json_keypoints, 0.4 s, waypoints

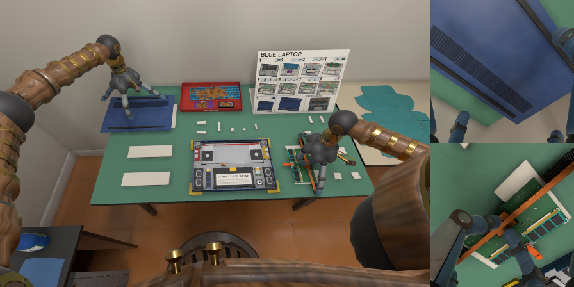R 417 -480 29, 0 0 -100, 14 99 0, 12, tips 0 -16 177, 136 0 165, 0 16 177, -137 0 165. L 857 254 91, 0 0 -100, -99 15 0, 186, tips 0 103 179, 144 0 159, 0 -103 179, -144 0 159. Base. Head -10 58. Camera 104 -14 815, 52 -9 -85, -17 -98 0
{"right": {"points": [416.6, -479.2, 148.7, 414.5, -495.6, 28.8, 419.1, -463.5, 28.7], "thumb": [0.0, -16.1, 177.1], "index": [136.5, 0.1, 165.0], "middle": [-0.2, 15.9, 177.1], "ring": [-136.8, 0.1, 164.8]}, "left": {"points": [856.7, 254.2, 210.8, 754.9, 269.3, 90.8, 958.4, 239.3, 90.8], "thumb": [0.0, 102.6, 179.0], "index": [144.1, 0.0, 159.4], "middle": [-0.3, -102.7, 179.0], "ring": [-144.2, 0.0, 159.3]}, "base": [0.0, 0.0, 0.000], "head": [-0.175, 1.013]}

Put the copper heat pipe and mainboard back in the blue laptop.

{"right": {"points": [416.7, -479.1, 150.7, 415.6, -489.1, 30.7, 418.4, -469.3, 30.7], "thumb": [0.0, -9.1, 173.1], "index": [127.8, 0.2, 170.6], "middle": [-0.1, 3.9, 170.1], "ring": [-127.7, 0.1, 170.6]}, "left": {"points": [856.6, 254.4, 211.0, 754.8, 269.5, 91.0, 958.4, 239.5, 91.0], "thumb": [0.0, 102.5, 179.0], "index": [146.6, 0.0, 156.9], "middle": [-0.3, -102.8, 179.0], "ring": [-146.6, 0.0, 156.9]}}
